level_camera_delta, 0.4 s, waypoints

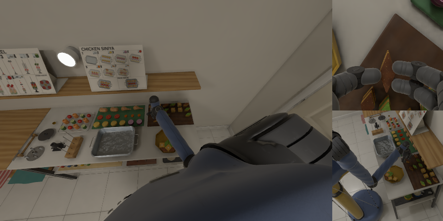R -95 888 594, -1 100 1, -57 -1 82, 16, tips 0 -21 159, 15 16 160, -15 17 160. Base. Head -29 52. Camera 949, 0 79 62, 100 0 0

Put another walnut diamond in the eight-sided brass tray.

R539492457499488499485t500505498i500497499m500494498 B500500500 E501500
